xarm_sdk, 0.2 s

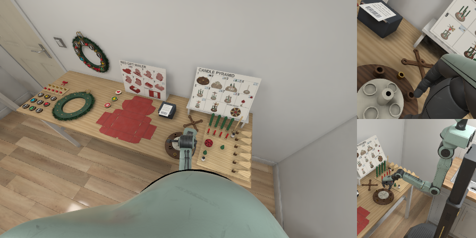R 535 104 96, 1 1 -100, 100 3 1, 22, tips 20 28 149, 20 85 151, 8 53 88, -14 49 79. Base. Camera 100 22 936, 57 18 -80, 30 -95 0
arm.set_servo_cartesian([535.2, 103.6, 96.0, 179.6, -0.3, 91.6])
arm.set_gripper_position(162)
arm.move_thumb(19.7, 27.8, 148.9)
arm.move_index(19.9, 85.1, 150.5)
arm.move_middle(7.8, 52.8, 87.7)
arm.move_ring(-13.8, 48.9, 79.2)
base.move(0.0, 0.0, 0.0)

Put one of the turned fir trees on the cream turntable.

arm.set_servo_cartesian([535.2, 58.3, 95.3, 179.8, -0.3, 99.1])
arm.set_gripper_position(165)
arm.move_thumb(19.9, 27.5, 148.9)
arm.move_index(19.7, 84.8, 150.5)
arm.move_middle(7.7, 52.9, 89.5)
arm.move_ring(-13.8, 48.9, 79.3)
